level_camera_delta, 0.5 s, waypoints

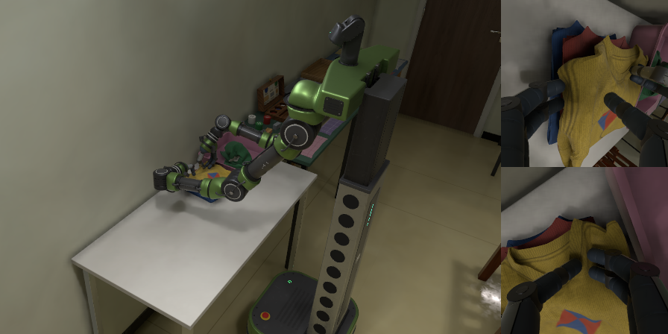R -122 1257 1876, -8 100 -2, 78 8 62, 6, tips 0 -12 144, 12 12 146, -12 11 146. L -183 1251 1742, 33 75 58, 35 -67 66, 44, tips 0 31 145, 12 -30 146, -12 -30 147. Base. Camera 1328, 4 55 83, 100 -8 0

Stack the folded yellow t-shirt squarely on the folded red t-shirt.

R496500495500500500502t500498501i500501501m500500501 L514494523500500500501t500501500i500500500m500499500 B500500500
